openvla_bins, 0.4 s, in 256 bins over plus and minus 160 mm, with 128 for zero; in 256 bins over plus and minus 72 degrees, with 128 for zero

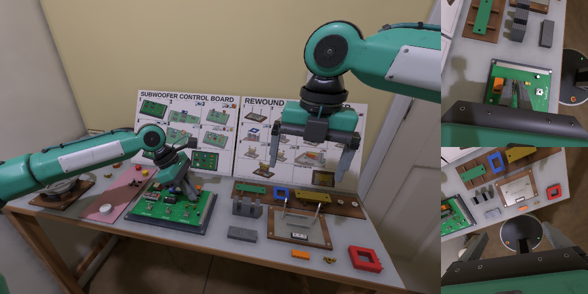R 165 39 398, 0 87 50, 92 19 -33, 110. L -81 141 607, 49 80 34, -21 49 -85, 11. Base. Camera 478, 0 -87 -50

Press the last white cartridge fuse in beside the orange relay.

128 128 128 128 128 128 255 85 98 134 128 95 109 25 128 128 128
